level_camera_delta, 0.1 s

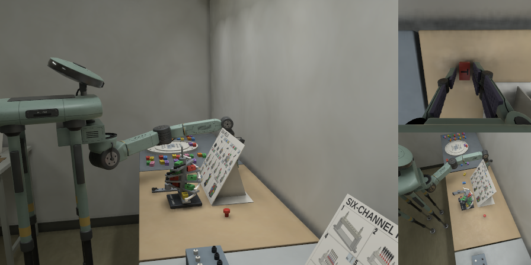R 185 590 1956, 16 99 3, 15 1 -99, 35. Base. Camera 1478, 0 20 98, 100 2 0

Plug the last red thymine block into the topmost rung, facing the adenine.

R500509500500500500500 B500500500
